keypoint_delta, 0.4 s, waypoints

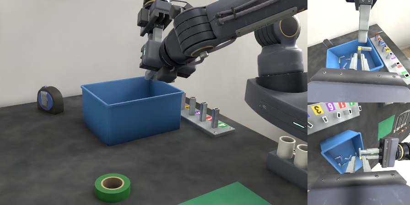R 8 195 842, -2 79 -61, 33 -57 -75, 19. L 6 231 793, -33 59 74, 94 24 23, 9. Camera 1222, 1 35 94, 100 -4 0

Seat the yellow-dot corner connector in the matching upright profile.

R497499498502498497502497498 L499499500492493501511507498
